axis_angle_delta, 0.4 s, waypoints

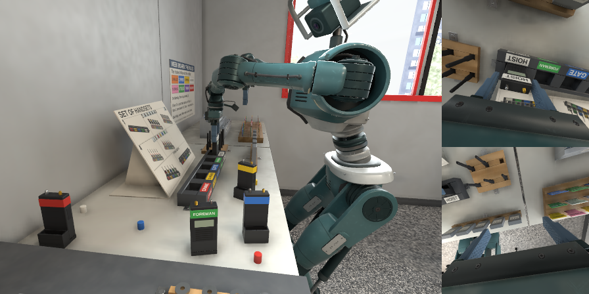R 328 -404 252, -1 0 -100, 0 -100 0, 110. L 443 -138 114, 0 0 -100, 0 100 0, 67. Base. Camera 280 882 346, 13 -96 -26, -99 -14 2

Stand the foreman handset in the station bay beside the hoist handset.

right position: 0.0 0.0 0.0
left position: -0.1 1.6 9.6; rotation: 0.00 0.10 -1.00 1.7
base: 0.0 0.0 0.0
